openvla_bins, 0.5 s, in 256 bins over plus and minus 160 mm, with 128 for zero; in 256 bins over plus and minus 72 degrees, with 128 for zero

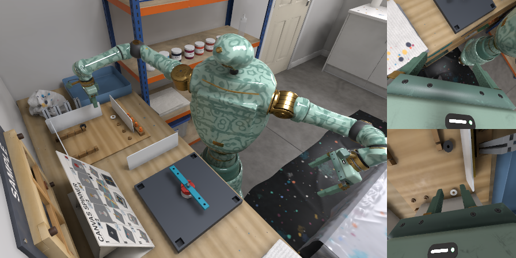R -541 -141 1259, -4 72 69, -61 -57 56, 40. L 434 172 810, -59 53 61, 13 -68 72, 110. Base. Camera 934, 4 -73 -68

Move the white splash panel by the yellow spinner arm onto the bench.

99 133 127 124 123 132 52 128 128 128 128 128 128 255 128 128 128
